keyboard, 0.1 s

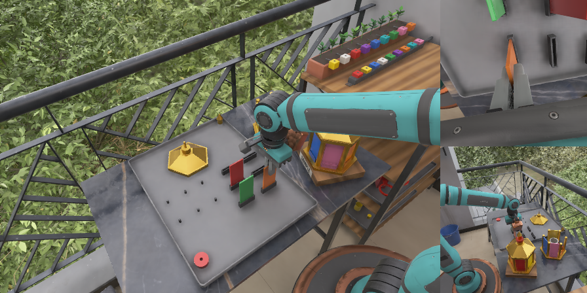R 103 657 545, 0 100 0, -56 0 83, 3. Camera 1479, -5 71 71, 100 8 0

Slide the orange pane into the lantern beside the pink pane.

> r13 x3
